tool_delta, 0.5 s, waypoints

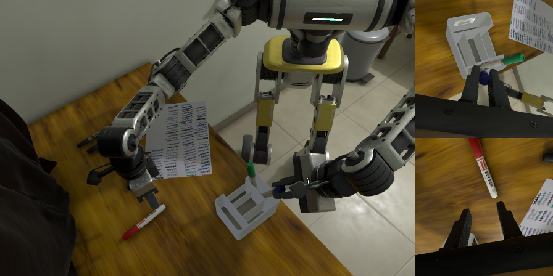R -190 655 270, 10 98 -15, -51 18 84, 40. L 118 606 257, -54 81 22, -4 -28 96, 15. Camera 766, -6 83 56, 100 7 0

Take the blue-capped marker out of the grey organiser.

R450484393536463548500 L578536457504517514486
